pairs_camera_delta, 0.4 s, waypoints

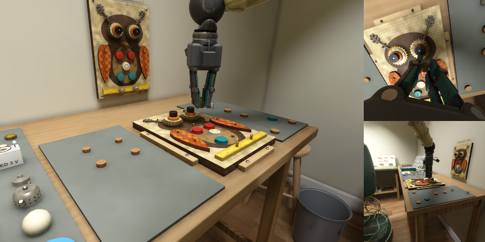R 54 -60 583, -3 94 35, 98 -4 19, 17. Camera 1008, 3 -94 -34

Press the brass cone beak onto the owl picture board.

position x=-19 y=+29 z=-21 rotation rx=-0.6 ry=+9.7 rz=+3.6 grip=-17
